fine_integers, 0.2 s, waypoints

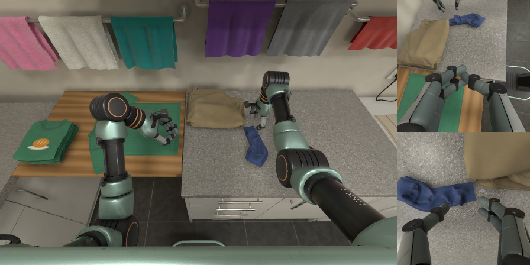R 640 -263 237, 4 2 -100, 100 6 4, 54, tips 0 -36 145, 12 35 146, -12 35 146. L 486 88 363, 23 -56 -80, -97 -11 -20, 0, tips 0 3 140, 12 -3 146, -12 3 142. Base. Head 0 54. Camera 128 0 872, 58 0 -81, 0 -100 0
63975,-26266,23714,21428,22745,652,5358,0,-3589,14531,1152,3465,14648,-1151,3493,14621,48600,8777,36295,19962,-18976,8477,0,0,267,14037,1152,-319,14605,-1151,297,14227,0,0,0,-17,9490

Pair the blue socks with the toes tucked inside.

64992,-26117,23581,21922,22471,67,5399,0,-3617,14531,1151,3488,14643,-1152,3521,14618,48530,8784,36312,19956,-18973,8475,0,0,777,14244,1151,-144,14520,-1151,-803,14666,19,11,0,-51,9477
